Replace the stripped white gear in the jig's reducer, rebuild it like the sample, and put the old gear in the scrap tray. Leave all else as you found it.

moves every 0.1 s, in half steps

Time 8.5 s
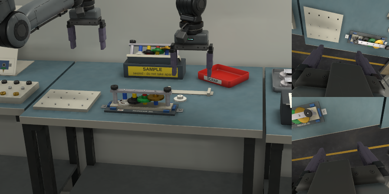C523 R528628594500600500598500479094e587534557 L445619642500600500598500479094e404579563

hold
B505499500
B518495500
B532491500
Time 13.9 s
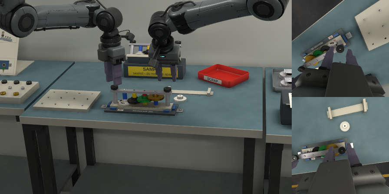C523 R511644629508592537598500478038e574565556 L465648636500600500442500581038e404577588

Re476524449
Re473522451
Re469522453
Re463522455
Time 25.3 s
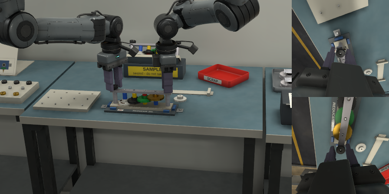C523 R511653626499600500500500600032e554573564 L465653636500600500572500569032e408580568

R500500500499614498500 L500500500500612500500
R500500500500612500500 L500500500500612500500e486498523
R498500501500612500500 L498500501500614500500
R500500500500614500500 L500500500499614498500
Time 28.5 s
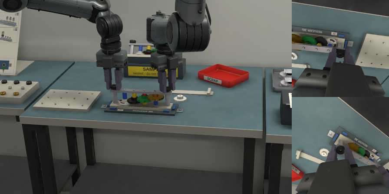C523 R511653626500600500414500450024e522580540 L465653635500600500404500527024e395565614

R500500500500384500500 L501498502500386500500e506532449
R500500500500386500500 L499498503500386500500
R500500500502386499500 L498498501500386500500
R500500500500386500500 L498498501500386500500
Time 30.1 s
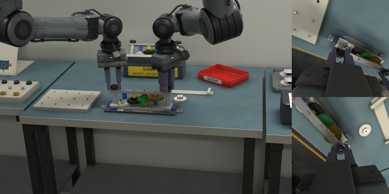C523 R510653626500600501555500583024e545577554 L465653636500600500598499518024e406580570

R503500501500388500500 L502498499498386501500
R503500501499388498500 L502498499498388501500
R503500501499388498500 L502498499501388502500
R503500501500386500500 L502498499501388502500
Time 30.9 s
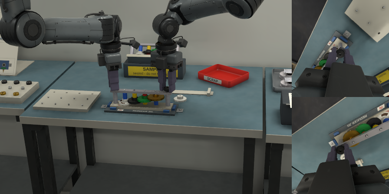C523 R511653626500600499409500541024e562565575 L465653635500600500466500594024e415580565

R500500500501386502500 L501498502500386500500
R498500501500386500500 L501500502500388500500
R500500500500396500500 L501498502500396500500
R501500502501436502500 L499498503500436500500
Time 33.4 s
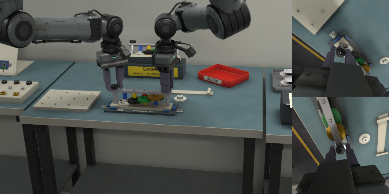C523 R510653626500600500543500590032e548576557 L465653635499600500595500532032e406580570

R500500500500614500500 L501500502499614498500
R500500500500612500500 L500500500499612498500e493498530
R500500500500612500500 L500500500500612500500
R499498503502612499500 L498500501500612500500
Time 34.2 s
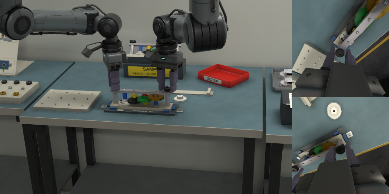C523 R511653626500600500588500452032e532580541 L465653635500600500526500403032e401578587

R500500500502612499500 L499500498498612501500
R500500500501612497500 L500500500498612501500
R499498503500614500500 L500500500499612498500
R498500501500614500500 L498498501499612498500
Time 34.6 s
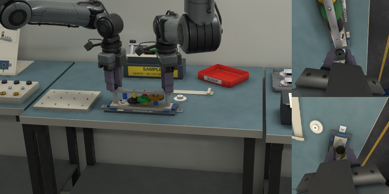C523 R511653626499600500509500400032e527580539 L465653635500600500435500424032e397573601

R500500500499612498500 L500500500500612500500
R502500499501612497500 L503500501500612500500
R503500501502612499500e486500504 L500500500500614500500
R500500500500612500500 L500500500498614501500
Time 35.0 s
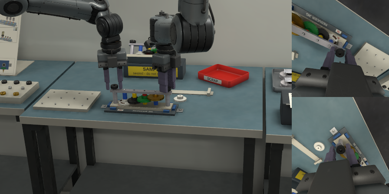C523 R511653626500600500430500429032e524580539 L465653635500600501400500501032e395566613

R500500500500614500500 L500500500498612501500
R500500500500614500500 L501498502500612500500
R500500500499604498482 L500500500499606498482e499476529
R500500500499564498500 L500500500499566498500
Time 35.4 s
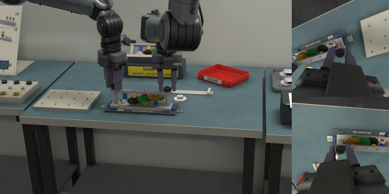C523 R511653626500600500400500505032e516579542 L465653635500600500434500575032e396560621

hold
L501500497500502500500
L500500500
R501500502500500500500
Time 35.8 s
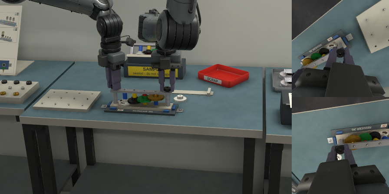C523 R511653626500600500401500515023e516579543 L465653635500600500442500582023e396559622

R500500500500492500500 L498500501500492500500
R501500502500452500500 L498500501500452500500
R500500500500408500500 L500500500500408500500
R502500499500388500500 L500500500500390500500
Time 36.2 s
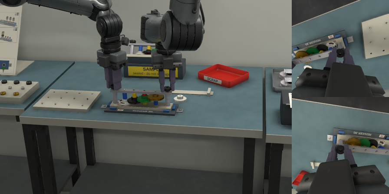C523 R510653626500600500402500480023e519580542 L465653635500600500417500556023e395562618

R502500499500386500500 L500500500500386500500
R502500499500386500500 L501500502500386500500
R502500499500384500500 L500500500500386500500
R502500499500384500500 L498500501500386500500e510532447
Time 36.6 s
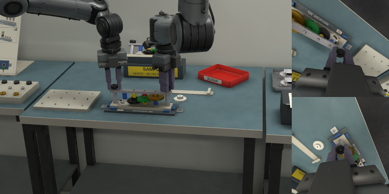C523 R510653626500600500452500412023e525580539 L465653635500600500404500473023e396568609

R502500499500384500500 L498500501500386500500
R502500499500384500500 L498500501500386500500
R502500499500384500500 L498500501500386500500
R503500501500386500500 L498500501500386500500
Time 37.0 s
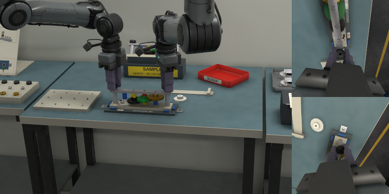C523 R510653626500600500536500407023e529580539 L465653635500600500459500409023e399574597

R503500501500386500500e523498514 L498500501500386500500
R503500501500384500500 L498500501500386500500
R502500499500384500500 L498500501500386500500
R502500499500386500500 L498500501500388500500
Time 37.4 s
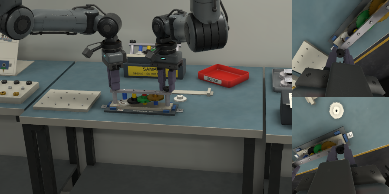C523 R510653626500600500595500467023e533580542 L465653635500600500543500410023e402578583

R503500501500384500500 L497500499500386500500
R503500501500384500500 L497500499500386500500
R502500499500384500500e535494542 L500500500500386500500
R502500499500384500500 L500500500500386500500
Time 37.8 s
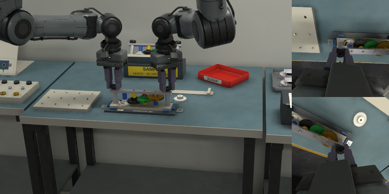C523 R510653626500600500586500551023e539579549 L465653636500600500597500475023e405580574

R503500501500384500500 L500500500500386500500
R503500501500386500500 L500500500500388500500
R502500499500384500500 L500500500500386500500
R502500499500384500500 L500500500500386500500
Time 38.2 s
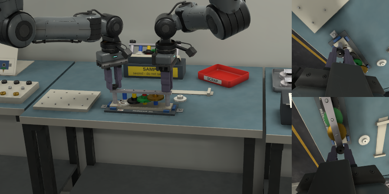C523 R510653626500600500516500599023e550575560 L465653636500600500581500558023e407580568

R502500499500384500500 L500500500500388500500
R502500499500384500500 L502500499500388500500
R502500499500386500500 L503500501500388500500
R502500499500386500500 L501500502500386500500
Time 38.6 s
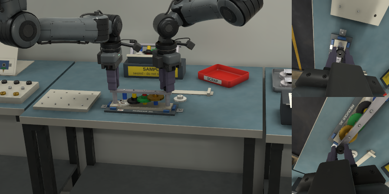C523 R510653626500600500435500576023e559569570 L465653635500600500509500600023e411580566

R502500499500384500500 L501500502500386500500e522498498
R502500499500384500500 L501500502500388500500
R502500499500386500500 L501500502500388500500
R502500499500386500500e517476527 L500500500500386500500
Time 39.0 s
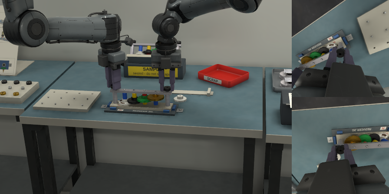C523 R510653626500600500400500499023e564562578 L465653635500600500429500571023e417579566

R502500499500394500500 L500500500500394500500
R502500499500436500500 L500500500500436500500
R502500499500478500500 L500500500500478500500
hold
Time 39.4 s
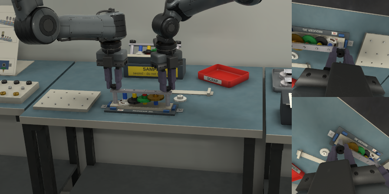C523 R511653626500600500413500450023e566559582 L465653635500600500404500527023e424578565

hold
R500500500500500500510 L498500501500502500510
R500500500500500500509 L498500501500502500509
hold
hold
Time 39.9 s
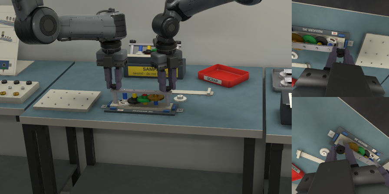C523 R511653626500600500414500450032e566559582 L465653635500600500404500527026e424578565

hold
hold
R500500500500508500500 L502500499500508500500
R500500500500548500500 L502500499500548500500
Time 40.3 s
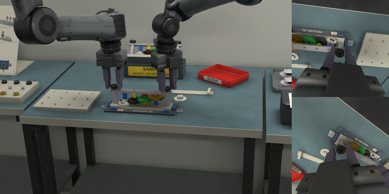C523 R511653626500600500410500456032e566559582 L465653635500600500406500534032e423578565

R499500498500592500500 L500500500500592500500e455508504
R497500499500612500500 L498500501500612500500
R498500501500614500500 L498500501500614500500
R503500501502614499500 L502498499499614498500
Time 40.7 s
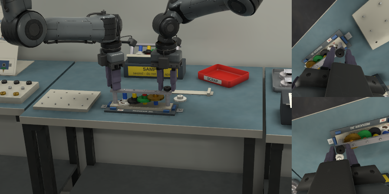C523 R511653626500600500407500537032e563565575 L465653636499600500462500592032e414580566

R502500499502614499500 L501500497499614498500
R499500498500614500500e468530459 L500500500500614500500
R498500501500614500500 L498500501500612500500
R498502501500612500500 L500500500499612498500
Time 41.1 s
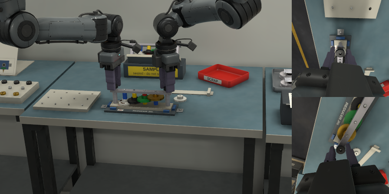C523 R510653626500600500469500595032e557571566 L465653636499600500546500589032e409580567

R500500500500614500500 L500500500499612498500
R502500499500614500500 L500500500499612498500
R500500500500612500500 L500500500500614500500
R498500501500612500500 L500500500500614500500e487500524
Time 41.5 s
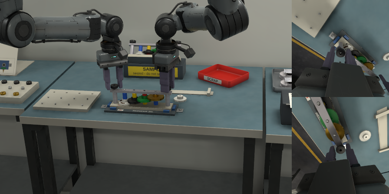C523 R511653626499600500552500585032e547576557 L465653635499600500598500522032e406580569

R498500501499614498500 L501500502499612498500
R501500502499614498500 L500500500499612498500
R500500500502612499500 L502500499500614500500
R500500500502612499500 L502500499500614500500
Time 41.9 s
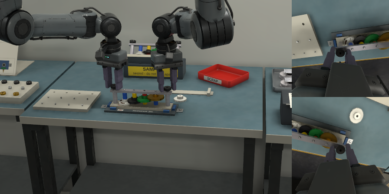C523 R511653626500600500599500515032e537579547 L465653635500600501579500439032e404580576

R500500500500612500500 L501500502500612500500
R499498503502612499500 L500500500498612501500e490490553
R500500500502612499500 L500500500498612501500
R500500500500612500500 L501500502500612500500
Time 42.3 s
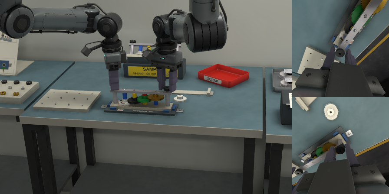C523 R511653626500600500575500434032e532580541 L465653636500600501505501400032e402577587

R500500500500614500500 L499500498500612500500
R501500502502614499500 L497500499498614501500
R501500502502612499500 L500500500498614501500
R500500500500612500500 L501500502500612500500
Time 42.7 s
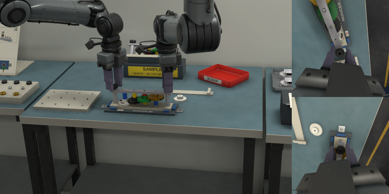C523 R511653626500600500498500400032e528580538 L465653635500600501427500432032e397572601

R500500500499614498500 L500500500500612500500
R500500500499612498500 L500500500497612499500
R501498502500612500500 L501500502497614499500e496474543
R500500500500614500500e481500507 L500500500500614500500
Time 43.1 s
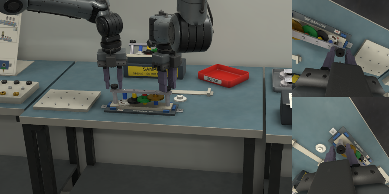C523 R511652626499600500422499437032e523580539 L465653636500600500401500512032e396566613

R499502498499614498500 L499500498500612500500
R500500500499612498500 L500498500500614500500
R499498503500604500482 L501498502500606500482
R500500500500566500500 L500500500500566500500
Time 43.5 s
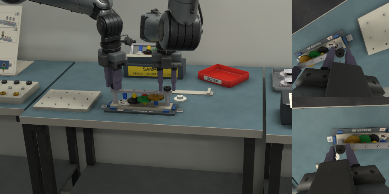C523 R510653626499600500401499512032e517579542 L465653636500600501439499579032e396560621

hold
R502500499499502498500
hold
hold
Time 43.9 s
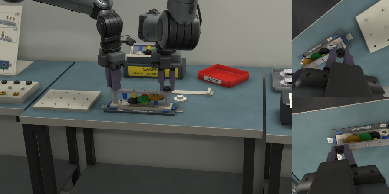C523 R510653626500600500401500516024e516579543 L465653635500600500442500582024e396559622

R500500500500490500500 L500500500500492500500
R501500502502450499500 L500500500500450500500
R501500502502406499500 L500500500499406498500
R502500499500386500500 L500500500500388500500
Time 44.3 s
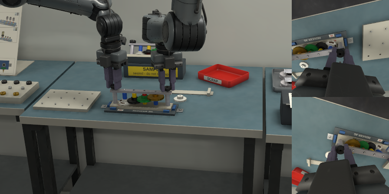C523 R510653626500600500405500468023e519580542 L465653635500600500411500546023e395562619

R502500499500384500500 L501500502500384500500e502532454
R502500499500384500500 L500500500500382500500
R502500499500382500500 L500500500500384500500
R500500500500382500500 L499500503500384500500
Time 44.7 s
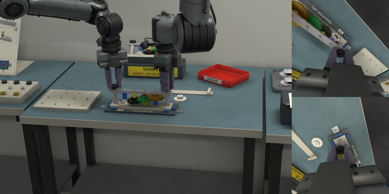C523 R510653626500600500465500406023e525580539 L465653635500600500409500460023e396568609

R500500500500382500500 L498500501500384500500
R500500500500382500500 L498500501500384500500e515530440
R500500500500382500500 L498500501500384500500
R502500499500382500500 L498500501500382500500
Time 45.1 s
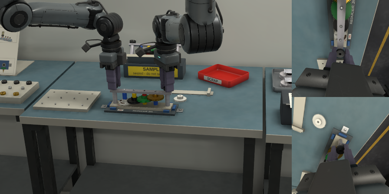C523 R510653626500600500551500414023e529580539 L466653635501600500474500403023e399575596

R500500500500382500500 L498500501500384500500
R500500500500382500500e521500520 L497500499500384500500
R502500499500382500500 L497500499498384501500
R502500499500384500500 L497500499498384501500
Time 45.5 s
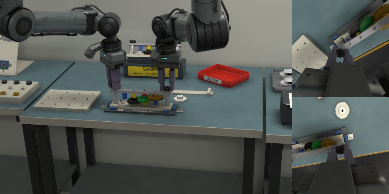C523 R510653626500600501599500486023e534580542 L465653636500600500559500419023e403579582

R502500499500384500500 L497500499501384502500
R502500499500382500500 L497500499501384502500
R502498499499382498500 L500500500500384500500
R503498501499382498500e540488550 L500500500500384500500
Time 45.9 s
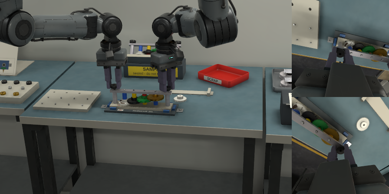C523 R510652626500600501573500568023e540579549 L465653636500600500600500495023e405580573

R503498501499384498500 L500498500500384500500
R503498501499384498500 L500498500500384500500
R502498499499382498500 L500498500500384500500
R502498499498382501500 L502498499500384500500
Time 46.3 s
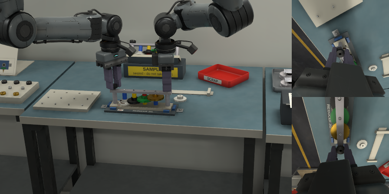C523 R510652626500600501493500600023e551575560 L465652635501600500566500575023e407580568

R502500499498384501500 L502498499501384502500
R502500499500384500500 L503498501501384502500
R500500500500392500500 L501500502500394500500
R501500502500432500500 L503500501500434500500
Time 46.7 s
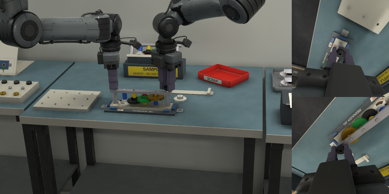C523 R510652626500600500423500563023e560568570 L465652635501600500491500600023e411580566

R500500500500476500500
L500500500501498502500
L500500500
hold
hold
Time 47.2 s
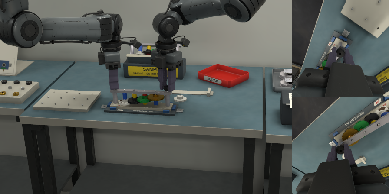C523 R511652626500600500420500560023e561568571 L465652635500600500487500599023e412580566

hold
R500498500 L500498500
hold
R500496500 L500496500
R500494500 L500494500
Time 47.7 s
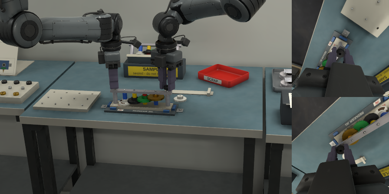C523 R510651626500600500420500560023e561568571 L465652635500600500488500599023e411580566

hold
R500498500
hold
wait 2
R500490500 L500490500
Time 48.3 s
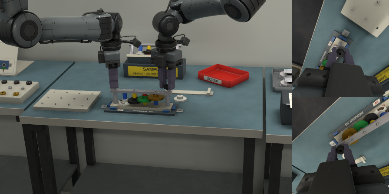C523 R510651626500600500420500560023e561568571 L465651635500600500488500599023e411580567

R504482502500506500500e495502496 L499482503500504500500
R520488509500530500500 L497486511500520500500
R536502513500558500500 L494494518500542500500
R555522520500584500500 L493498530499570498500
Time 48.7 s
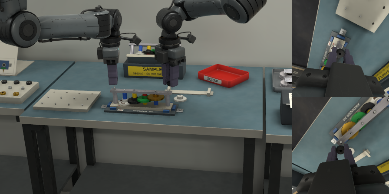C523 R515649627500600500436500577023e561568569 L465649638500600500504500600023e410580568

R564538524500602500500 L491500538499590498500
R567552525500604500500 L491508543500600500500
R560562522500594500500 L491518543500602500500
R542566514502564499500 L489532544500602500500e499498548
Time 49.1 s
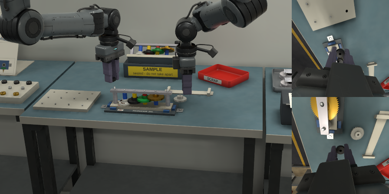C523 R529660632500600499506501600023e560570565 L463651647500600500570500571023e412580574

R520560509502532499500 L489546544500600500500
R506546506502512499500 L487556543500600500500
R502528503 L489558544499600498500
R501512502 L492554540499592498500
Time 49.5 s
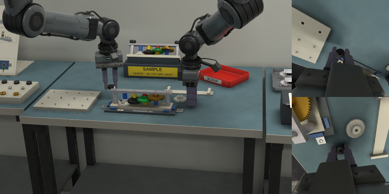C523 R532670633500600500521500598023e558571566 L460662656500600500600500502023e410577589

L492548533499578498500
R499502498 L494536520500552500500
R499502498500500500513 L496524509502524499513
L499512503500508500500
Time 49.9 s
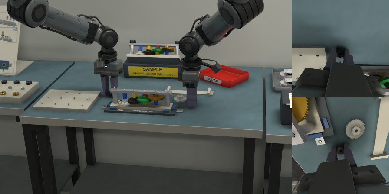C523 R532671634500600500521499598023e558571566 L459671661500600500592500461023e410573601

L500502500500502500500
hold
hold
R500498500
